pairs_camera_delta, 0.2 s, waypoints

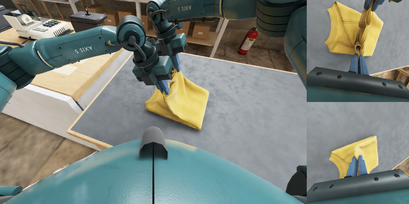R 94 -137 509, 37 70 61, 83 5 -56, 6. L 41 -41 433, 43 56 70, 84 4 -55, 4. Base. Head 0 52. Camera 1282, 0 -62 -79

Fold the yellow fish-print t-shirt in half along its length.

R: position x=-7 y=+5 z=+10 rotation rx=-0.6 ry=+1.1 rz=-0.9 grip=-1 | L: position x=-7 y=+5 z=+10 rotation rx=-0.5 ry=+1.2 rz=-0.9 grip=-4 | base forward=+0 left=+0 turn_left=+0.0
